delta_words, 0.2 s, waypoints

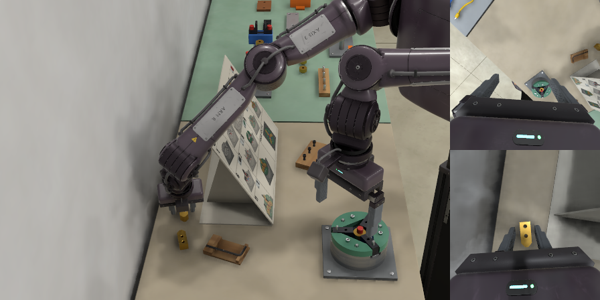R -173 1141 1244, -5 91 40, 99 0 14, 40. L 174 794 840, 0 100 0, -63 0 78, 110. Base. Camera 1161, -3 61 79, 100 5 0

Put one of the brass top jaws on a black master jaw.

R right 0 tipaway 0 close 40 L right 0 B500500500
